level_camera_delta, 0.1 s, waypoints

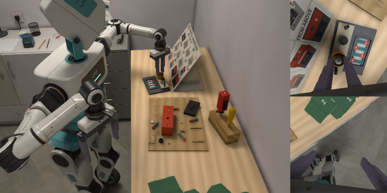R -179 792 664, 0 100 0, -65 0 -76, 128. L 70 1012 1466, 0 100 0, -80 0 -60, 27. Base. Camera 1094, -2 64 77, 100 3 0

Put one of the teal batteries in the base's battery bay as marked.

R501500500 L518475460501501500539 B500500500
